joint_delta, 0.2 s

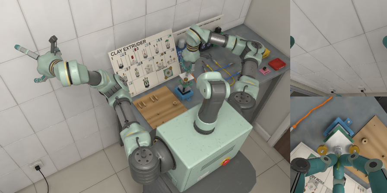R joints 82 60 -75 108 -134 123 83, 460 -336 209, 0 0 -100, -20 98 0, 3, tips 0 -11 145, 8 5 144, -8 4 145. L joints 83 -16 34 120 22 -144 102, 571 355 542, 91 24 -35, 25 -97 -2, 142, tips 0 82 147, 71 -41 147, -71 -41 147. Torso joints 449. Base. Camera -254 419 1236, 52 -35 -78, -54 -84 1

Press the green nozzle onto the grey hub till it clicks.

R499499500499499499500497t500507496i490495494m510495494 L500500499500500501500500 B500500500
